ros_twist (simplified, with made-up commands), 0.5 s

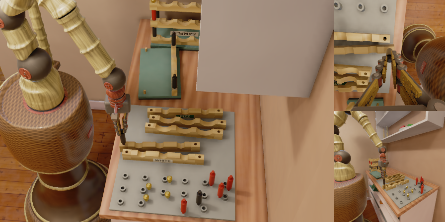R 379 -76 149, 1 0 -100, -98 -21 -1, 9. Base. Camera 780 -1079 1484, -14 64 -76, 98 21 -1

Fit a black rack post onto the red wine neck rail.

twist: {linear: {x: -0.004, y: 0.002, z: -0.041}, angular: {x: 0.00, y: 0.00, z: 0.00}}
gripper: {position: 0.000}
cmd_vel: {linear: {x: 0.000, y: 0.000}, angular: {z: 0.000}}
